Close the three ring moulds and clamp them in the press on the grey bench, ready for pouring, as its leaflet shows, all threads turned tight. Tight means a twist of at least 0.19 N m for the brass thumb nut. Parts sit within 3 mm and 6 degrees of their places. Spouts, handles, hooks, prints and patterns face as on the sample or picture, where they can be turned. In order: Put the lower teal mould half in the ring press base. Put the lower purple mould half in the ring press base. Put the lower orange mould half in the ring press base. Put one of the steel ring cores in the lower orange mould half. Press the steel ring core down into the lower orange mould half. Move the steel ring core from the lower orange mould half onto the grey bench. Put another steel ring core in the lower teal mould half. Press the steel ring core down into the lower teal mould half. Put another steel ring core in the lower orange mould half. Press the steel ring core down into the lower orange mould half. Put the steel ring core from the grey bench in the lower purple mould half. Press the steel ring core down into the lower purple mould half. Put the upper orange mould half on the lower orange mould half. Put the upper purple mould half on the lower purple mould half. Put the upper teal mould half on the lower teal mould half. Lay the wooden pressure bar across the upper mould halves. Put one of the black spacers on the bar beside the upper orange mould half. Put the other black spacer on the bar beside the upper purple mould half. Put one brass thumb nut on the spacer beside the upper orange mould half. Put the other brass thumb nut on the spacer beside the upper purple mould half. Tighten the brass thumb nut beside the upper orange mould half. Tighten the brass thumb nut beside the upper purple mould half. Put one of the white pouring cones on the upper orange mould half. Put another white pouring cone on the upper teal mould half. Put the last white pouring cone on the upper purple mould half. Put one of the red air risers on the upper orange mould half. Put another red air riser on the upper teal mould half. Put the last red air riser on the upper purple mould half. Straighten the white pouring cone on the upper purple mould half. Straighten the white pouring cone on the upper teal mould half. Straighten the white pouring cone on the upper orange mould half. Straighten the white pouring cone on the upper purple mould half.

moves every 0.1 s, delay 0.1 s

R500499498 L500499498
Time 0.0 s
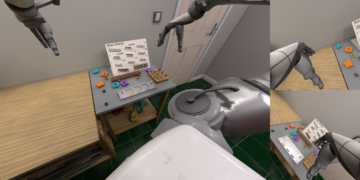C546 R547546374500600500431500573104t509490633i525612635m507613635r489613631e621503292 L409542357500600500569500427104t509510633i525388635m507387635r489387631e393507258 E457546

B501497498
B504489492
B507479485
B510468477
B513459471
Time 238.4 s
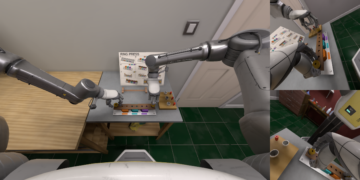C551 R533625335500600500506500400039t514523633i526578635m506578636r489543571e598538327 L470633328500600500410500457038t514476635i526422636m507422635r489457572e382525308 E500550

R500499494500482500500
R500500494501482500500e487499505
R500500494501482500500e486498505
R500501493500481499500
R501502494500482499500
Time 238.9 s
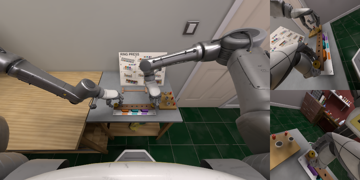C551 R533625332500600501539501408038t514523634i526578635m506577635r489543571e593537330 L470633328500600500410500457038t514476635i526422636m507422635r489457572e382525308 E500550

R501502494500482500500
R501502495500482500500
R501503495500482500500
R500503495500482500500e490501503
R500504496500481500500e490501503
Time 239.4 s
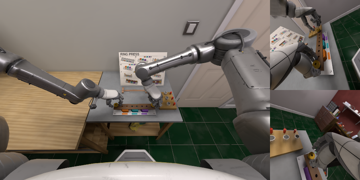C551 R533626330500600500568500427038t514523634i526578635m506577635r489543571e588539331 L470633328500600500410500457038t514476635i526422636m507422635r489457572e382525308 E500550

R501504497501481500500e490503503
R501504497501482500500e493502502
R500505497500482500500
R501505498500482500500
R501504499501482500500
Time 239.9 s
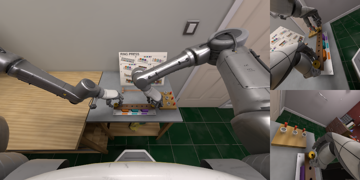C551 R533629328500600500589500455038t514523634i526578635m506577635r489543571e584539332 L470633328500600500410500457038t514476635i526422636m507422635r489457572e382525308 E500550

R501505499501486500500
R500507498500492500500
R500506498
R501503499
hold
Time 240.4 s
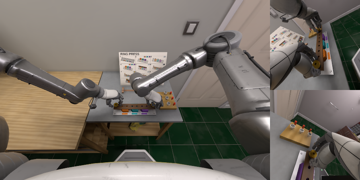C551 R533632328500600500597500475038t514523634i526578635m506577635r489543571e582541333 L470633328500600500410500457038t514476635i526422636m507422635r489457572e382525308 E500550

hold
Lt500498500i500502500m500501500
Rt501504500i500496500m500497500 Lt501495500i500506500m500504500
R501499499500505500500t501505500i500495500m500496500 L500499499500505500500t501494500i500507500m500505500
R501499499500524500500i500495500m500496500 L501499499500524500500t501494500i500507500m500505500
R501500499500544500500t501504500i500495500m500496500 L501499500500544500500t501494500i500507500m500505500
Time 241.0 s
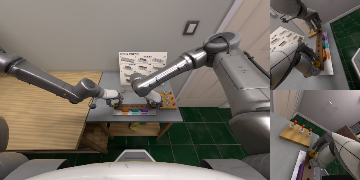C551 R533632328500600500596500472033t515526634i526575635m506575635r489543571e583542333 L470633328500600500408500460030t515472635i526427636m507425635r489457572e382525308 E500550

R501500500500553500500t501504500i500495500m500496500e519503495 L501499500500553500500t500499500i500507500m500505500
R501500500500555501500t501504500i500495500m500496500 L501499500500555501500t500500499i499502499m500505500
R501499500500555501500t500499500i500495500m500496500e531503490 L502500500500556501500i499501499m500503500e533508526
R502499499500555501500i499500500m500496500 L502500499500555501500t501488497i498508498m500503498r500500499e532515525
R501499499500556501500m500495500 L500499499500555501500t502480495i498512497m500505497r500500497
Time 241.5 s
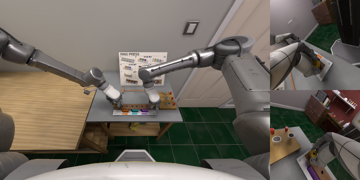C551 R533633328500600501535501406024t515529634i526569636m506569635r489543571e594544330 L470633328501600501413500550024t515471634i526431636m507431636r489457572e392525316 E500550

R501499499499556501500t501507499i499497499m500499500e541499480 L500499499500556501500t503473492i498515495m500508496
R502499499499555502500t501515497i499491498m500496498r500501498 L501499499499556501500t502476493r500500497
R501499499500555501500t502523494i499488497m500493496r500500497e541493474 L501499499500555501500t502476493i498516495r500500497
R501499498501556501500t502523493i498488496m500491495r500500497e537486473 L501499498500555501500t502477493r500500497
R501499498501554501500t502523493i498487496m500490496r500500497 L500499498501553502500t502477493r500500497
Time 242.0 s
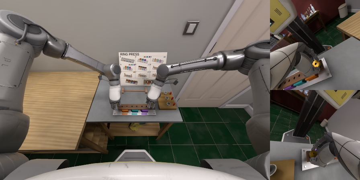C551 R532633328501600500437501422022t515530634i526568636m507567635r489544569e615542318 L470633328502600500499500600021t515468634i527431636m507432635r489456568e414528327 E500550

R501499498500545501500t502522493r500500497e520481481 L500499498501545502500t502477493r500499497e541491507
R501499498500535501500t502522493r500500497 L500499499500536501500t502477492r500499497
R500499497500530501500t502521493r500500497e517502485 L500499499500531501500t502477493r500499497
R499499496501525502500t501513497i499492498m499494498r500500499 L500499499500525500500t501486496i498509497m500505498r500500499
R500499496501515502500t500502500i500499500m500499500r500500501 L500499499500515500500t500498500i500501500m500501500r500501501
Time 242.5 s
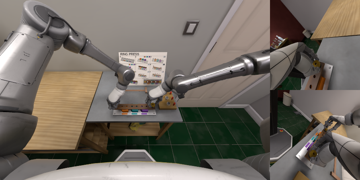C551 R533633329501600500401501490021t515531634i526568636m507567635r489544565e626534309 L470633328501600500570500572020t515468634i527432636m507432635r489455563e433524331 E500550

R499499496500500501500t500499500i500501500m500501500r500500502 L500499499500501500500t500501500i500499500m500499500r500501502
R499500498500484499500e483481514 L499499499500485500500
R499500499501474499500i500501499m500500499e480488517 L498499499500474500500t500501500i500500499m501499500
R499499498501470499500t500499500m500501500e489510512 L499500499500470500500t500501500
R500499497500462499500t499496500i499503500m500505500 L500500499500462500500t499504500i500496500m500496500
